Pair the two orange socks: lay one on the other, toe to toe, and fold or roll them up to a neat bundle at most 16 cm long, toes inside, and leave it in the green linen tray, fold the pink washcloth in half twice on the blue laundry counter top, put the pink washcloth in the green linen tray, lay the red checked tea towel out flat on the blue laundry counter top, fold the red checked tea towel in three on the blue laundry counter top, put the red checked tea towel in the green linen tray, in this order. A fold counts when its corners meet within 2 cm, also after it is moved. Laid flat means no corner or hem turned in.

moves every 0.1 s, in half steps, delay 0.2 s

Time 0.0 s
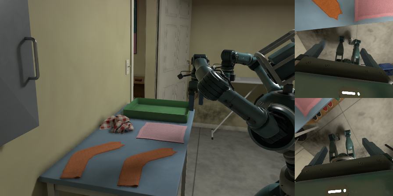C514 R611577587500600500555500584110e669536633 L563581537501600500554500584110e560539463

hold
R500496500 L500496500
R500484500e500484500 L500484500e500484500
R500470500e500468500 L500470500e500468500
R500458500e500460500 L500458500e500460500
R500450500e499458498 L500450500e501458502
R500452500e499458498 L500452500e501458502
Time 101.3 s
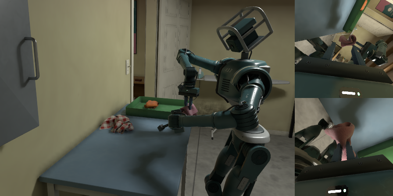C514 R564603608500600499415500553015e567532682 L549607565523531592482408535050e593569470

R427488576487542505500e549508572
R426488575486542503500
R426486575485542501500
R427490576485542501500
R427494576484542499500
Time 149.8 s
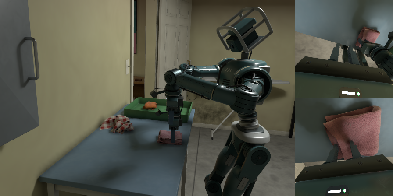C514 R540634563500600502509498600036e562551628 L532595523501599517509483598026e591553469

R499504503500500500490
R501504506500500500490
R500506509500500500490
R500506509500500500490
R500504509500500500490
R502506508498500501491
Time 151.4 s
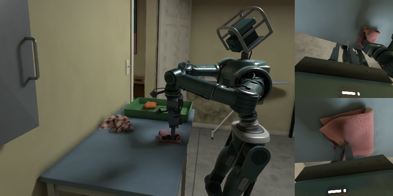C514 R540633567500600502509498600010e561550632 L532595523501599517509483598026e591553469

R500486500
hold
hold
hold
R499510498
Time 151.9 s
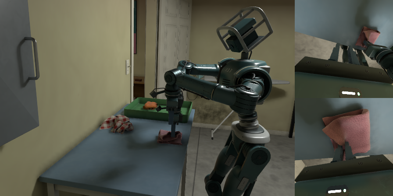C514 R540629567500600502509498600010e560547633 L532595523501599517509483598026e591553469

R499522498
R500526500
R500522500500500500510
R500514496
R501508493500500500508
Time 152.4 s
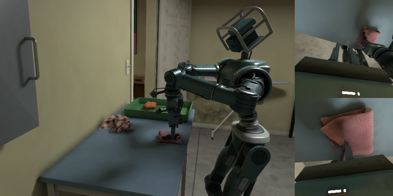C514 R540633566500600502509498600010e561550632 L532595523501599517509483598026e591553469

R500506491
R500506491500500500511
R501504488
R500506491500500500514
R499506489
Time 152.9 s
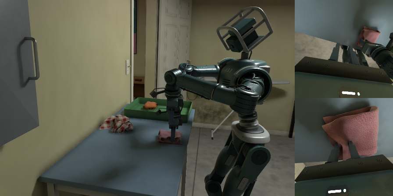C514 R540634564500600502510498600032e561551630 L532595523501599517509483598026e591553469

R500504491
R500504496495500498500
R501504497488498499500
R501502497485498501497
R501502497485500501490
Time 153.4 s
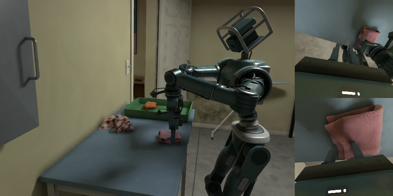C514 R540634562500600500510500600045e562552628 L532595523501599517509483598026e591553469

R499502498489500501500
R499504498496500500509
hold
R500504500
hold
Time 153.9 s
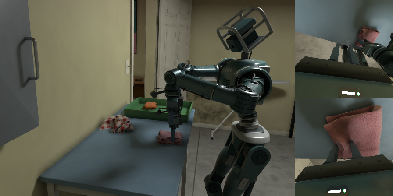C514 R539633562499600492509508599042e560551633 L532595523501599517509483598026e591553469

hold
R501504506496500500490
R502504512494500501490
R502504512493500499490
R501504511493500499490
R503504510496500500490
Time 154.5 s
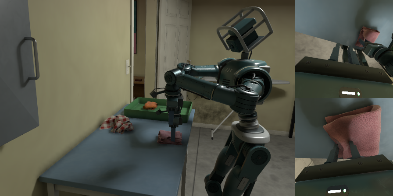C514 R540633563499599489509511599033e559551636 L532595523501599517509483598026e591553469

R503504510498500501490
R502506508500500500491
R500506509499500498493
R501506511499500498494
R501506511502500499494
